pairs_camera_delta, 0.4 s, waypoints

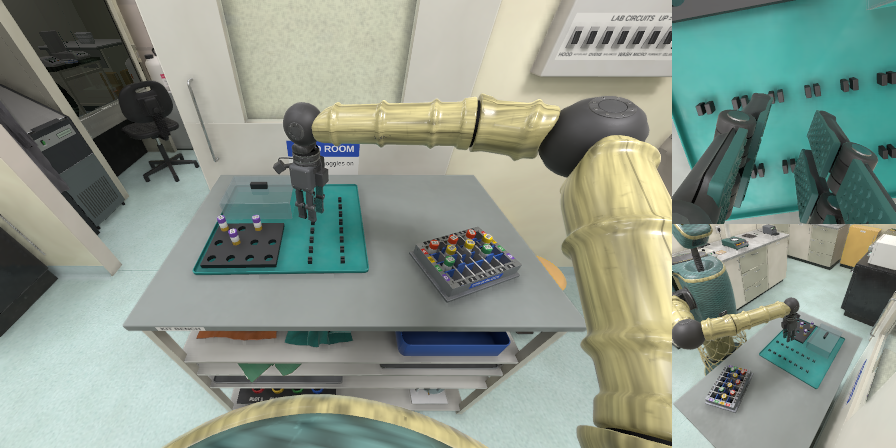R -68 -40 698, 0 75 67, 43 -60 67, 29. Head 11 42. Camera 554, 0 -75 -66

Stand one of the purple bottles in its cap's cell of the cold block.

position x=-157 y=-14 z=+32 rotation rx=+0.0 ry=-0.4 rz=+0.4 | head pan=+0.1 tilt=+0.0
